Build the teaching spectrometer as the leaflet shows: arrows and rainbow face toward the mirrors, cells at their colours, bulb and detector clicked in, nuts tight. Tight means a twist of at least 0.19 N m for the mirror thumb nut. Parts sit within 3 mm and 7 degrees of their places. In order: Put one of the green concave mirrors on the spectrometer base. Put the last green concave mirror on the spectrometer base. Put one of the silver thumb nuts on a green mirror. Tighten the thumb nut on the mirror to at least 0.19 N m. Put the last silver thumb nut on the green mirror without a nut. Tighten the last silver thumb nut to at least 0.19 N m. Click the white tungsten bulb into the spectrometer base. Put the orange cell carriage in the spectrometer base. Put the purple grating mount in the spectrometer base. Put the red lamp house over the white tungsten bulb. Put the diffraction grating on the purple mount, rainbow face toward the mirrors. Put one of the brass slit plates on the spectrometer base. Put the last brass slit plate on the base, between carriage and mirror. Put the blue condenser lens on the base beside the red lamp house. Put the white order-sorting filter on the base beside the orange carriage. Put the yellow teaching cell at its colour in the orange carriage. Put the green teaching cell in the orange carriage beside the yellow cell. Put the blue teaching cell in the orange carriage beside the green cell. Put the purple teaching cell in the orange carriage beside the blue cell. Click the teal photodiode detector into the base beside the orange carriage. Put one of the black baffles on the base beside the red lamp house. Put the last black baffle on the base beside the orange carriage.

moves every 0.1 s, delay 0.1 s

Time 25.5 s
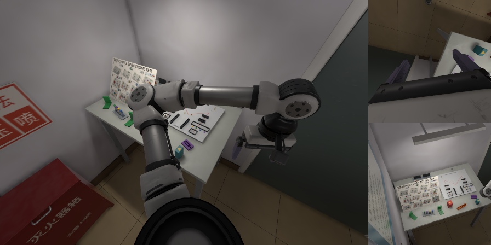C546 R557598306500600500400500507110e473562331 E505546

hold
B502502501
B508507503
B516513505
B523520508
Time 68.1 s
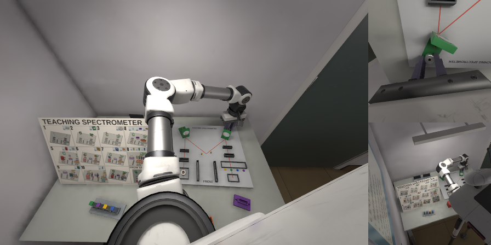C548 R562644368500600500400500497023e481564335 E480548

R501500500500551499500
R501500500500551500500
R501500500500548500500
R501500500500530499500
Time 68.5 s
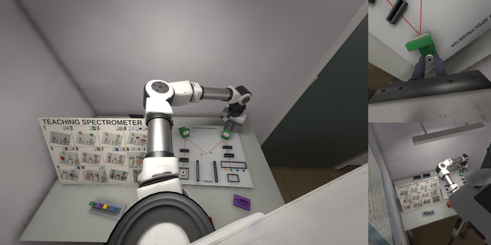C548 R562644368500600500426500567023e481567335 E480548

hold
hold
R501500500500500500500
R501500500500500500510
R501500500500500499508
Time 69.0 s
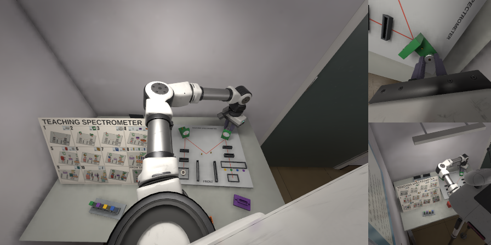C548 R562644368500600500439500579023e480567335 E480548

hold
hold
hold
hold
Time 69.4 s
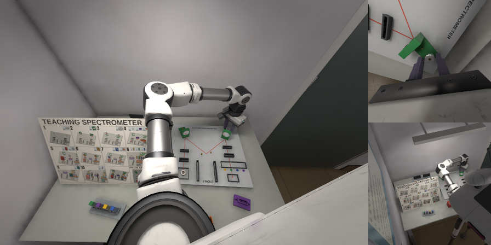C548 R562644368501600500439500579031e480567335 E480548

R499500500500496500500
R499500500500476500500
R500500500500455500500
R500500500500445500500e503490499
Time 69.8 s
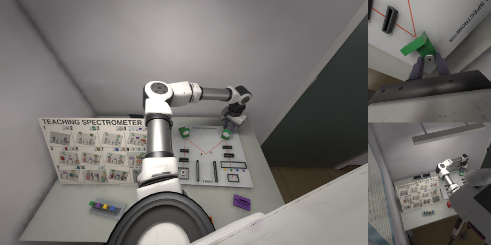C548 R562644368501600500416501554031e480566335 E480548

R500500500500443500500
R500500500499443500500
R500500500499443500500
R500500500500443500500
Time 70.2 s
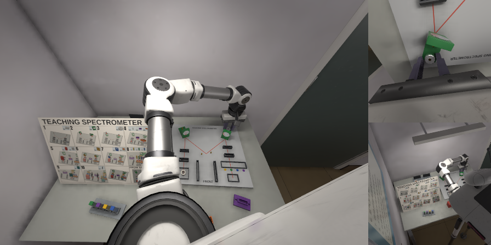C548 R562644368501600500404501471031e482562335 E480548

R500500500500443500500
R500500500500443500500
R500500500500443500500e504488498
R500500500499443500500
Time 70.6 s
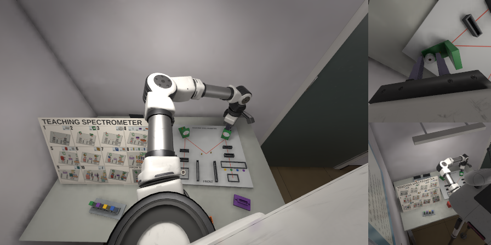C548 R562644368500600500459501409031e483558334 E480548

R500499500499443500500
R500500500500443500500
R500500500500443500500
R499500500500443500500
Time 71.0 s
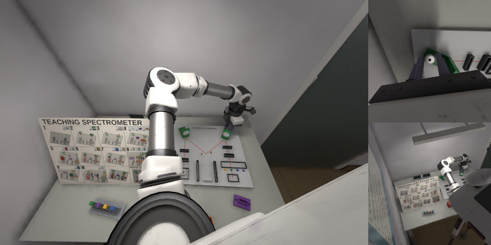C548 R562644368500600500542500409031e485554334 E480548

R500499501500443500500
R500500500500443500500e502496499
R501500500500443500500
R500501500500443500500e501499500
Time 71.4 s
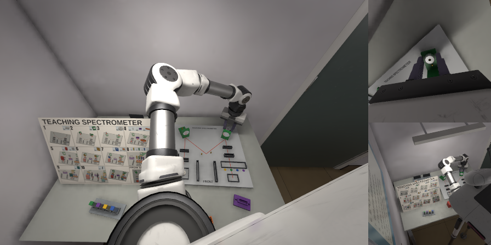C548 R562644368501600500596499472031e486552333 E480548

R500500500500443500500e499503501
R499500500499443500500
R500500500500443500500e500501500
R500499500500443501500
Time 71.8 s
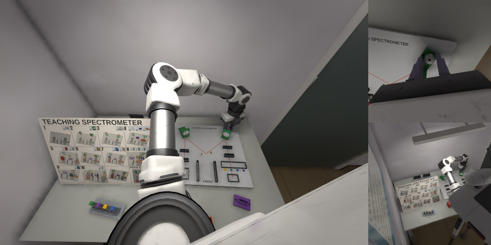C548 R562644368501600500584499554031e486552333 E480548

R500500500499442500500
R500500500500443500500
R500500500500447500483
R500500500500467500500
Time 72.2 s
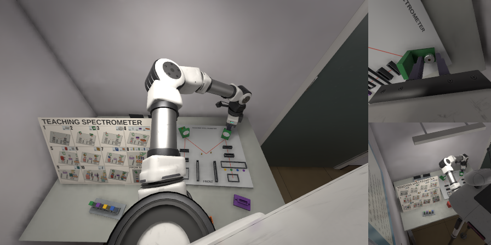C548 R562644368501600500516500599031e489548332 E480548

R500500500500488500500
hold
hold
hold
R500500501500504500500
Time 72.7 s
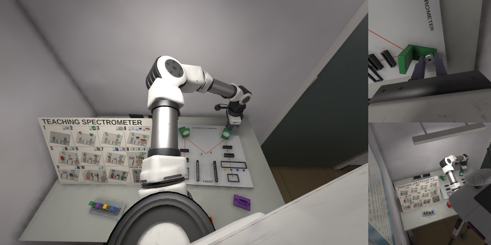C548 R562644368501600500505500600024e489547332 E480548

R500500501500524500500
R500500501500545500500
R500500501500556500500
R500500501500558500500
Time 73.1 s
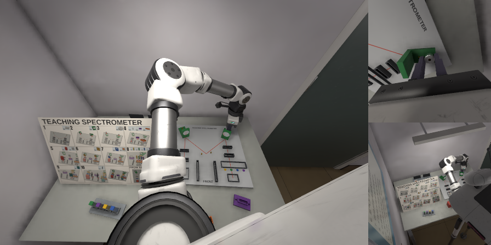C548 R562644368500600500548500588024e487551333 E480548

R500500501500558500500
R500500500500558499500
R501500500500558499500
R501500500501557500500
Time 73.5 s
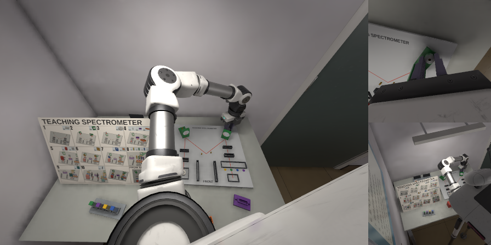C548 R562644368500600500598500520024e484556334 E480548

R500500501501557499500
R500500501500558499500
R500500500500558500500
R501500500500558500500
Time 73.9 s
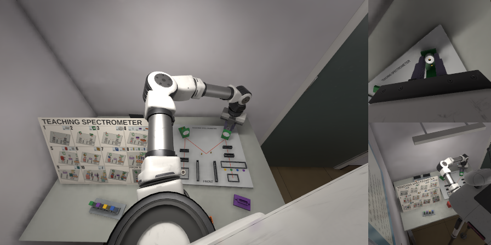C548 R562644368500600500579500438024e482560335 E480548

R501500500500558500500
R501500500500557499500
R500500500500557499500
R500500500500558500500
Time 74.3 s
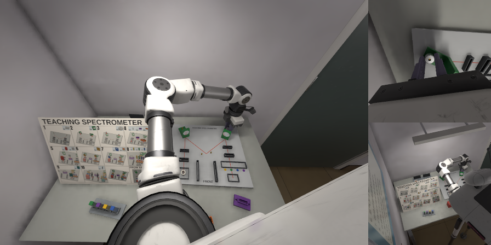C548 R562644368501600500505500400024e481564335 E480548

R501500500500558500500
R501500500500558500500
R501500500500558500500
R501500500500558499500
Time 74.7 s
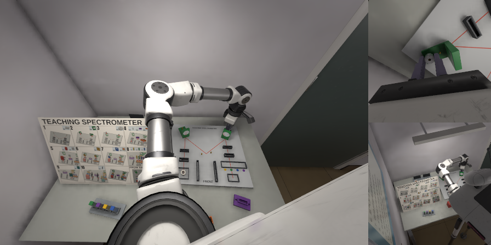C548 R562644368500600500427500432024e480567335 E480548

R501500500500557499500
R501500500500557500500
R501500500500558500500
R501500500500558499500
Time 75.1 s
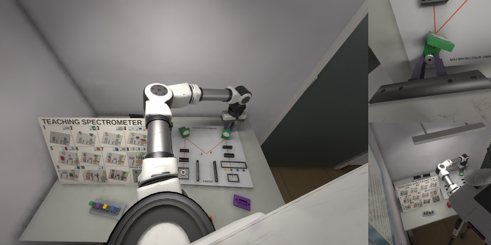C548 R562644368500600500401500511024e480570335 E480548

R501500500500558499500
R501500500500554499500
R501500500500534499500
hold
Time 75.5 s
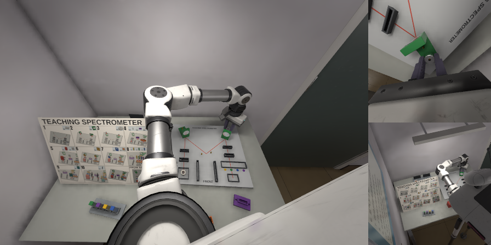C548 R562644368500600500439500579024e479571336 E480548

hold
hold
R501500500500500500510
R501500500500500500507
hold
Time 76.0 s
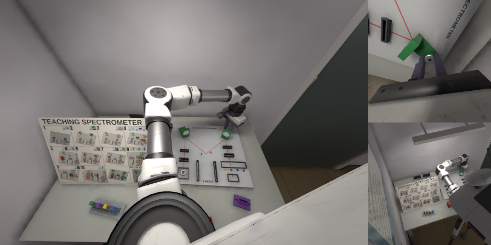C548 R562644368500600500443500582024e479571336 E480548

hold
hold
hold
R500500500500487500500
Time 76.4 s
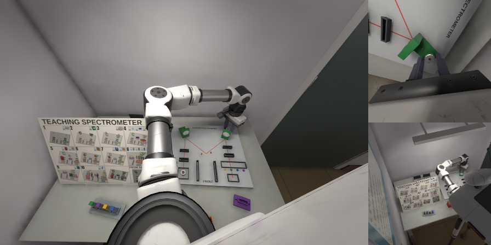C548 R562644368500600500443500582031e479571336 E480548

R500500500500464500500
R500500500500448500500
R500500500500443500500
R500500500500442500500
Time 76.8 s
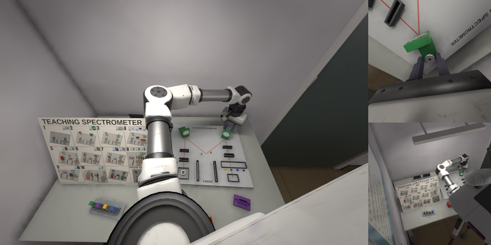C548 R562644368500600500408500539031e480570336 E480548

R499500500500442500500
R499500500500443500500
R500500500500443500500
R501500500500443500500e502490499
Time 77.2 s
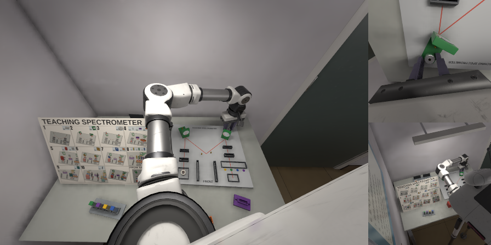C548 R562644368500600500411501455031e480568335 E480548

R500500500500442500500
R500500500500442500500
R500500500500443500500
R499500500500443500500
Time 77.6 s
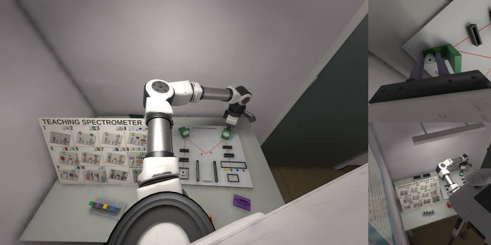C548 R562645368500600500476500403031e481564335 E480548

R499500500500442500500
R500500500500442499500
R500500500500442500500
R500500500500443500500
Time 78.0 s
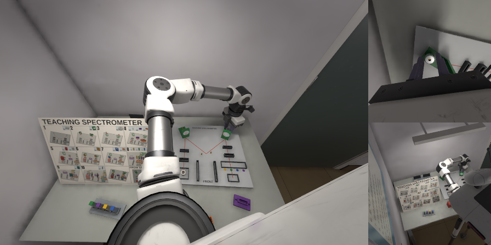C548 R562645368501600500559500419031e482561335 E480548

R501499500500443500500
R500500500500442500500
R500500500500442500500
R500500500500443500500
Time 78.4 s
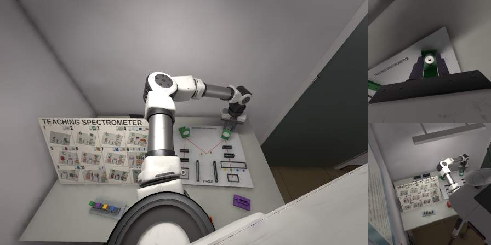C548 R562645368500600500600500492031e484558334 E480548

R500500500500443500500e506486497
R500499500500442500500
R499499500500442500500
R500500500500443500500
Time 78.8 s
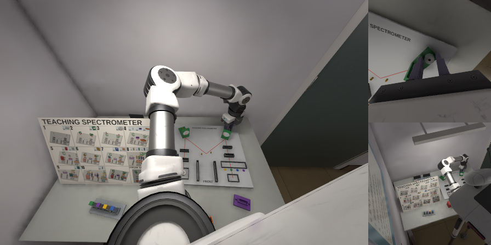C548 R562644368500600500571500571031e486552333 E480548

R500500500500443500500
R500500500499455500484
R500500500500478500500
hold
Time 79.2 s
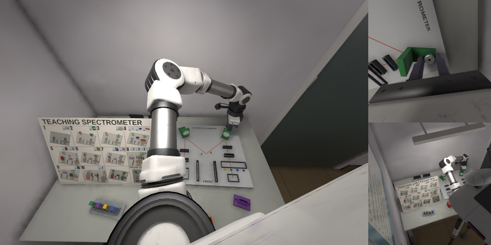C548 R562644368500600500507500600031e488549332 E480548

R500500500500500500500
hold
hold
R500500500500513500500
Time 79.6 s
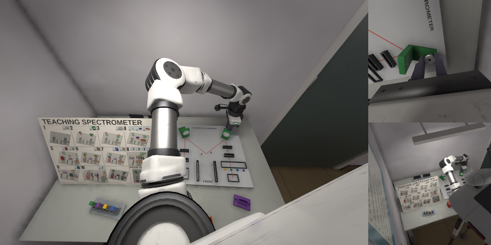C548 R562644368500600500505500600024e488549332 E480548

R500500500500536500500
R500500500500552500500
R500500500500557500500
R500500500500558500500
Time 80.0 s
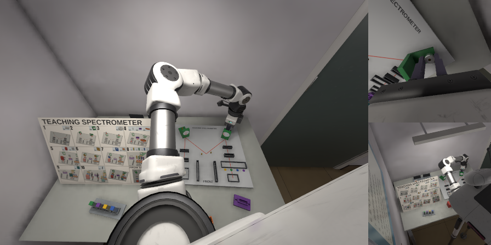C548 R562644368500600500566500575024e486553333 E480548

R500500500500558500500
R500500500500557500500
R500500500500557500500
R500500500500558500500
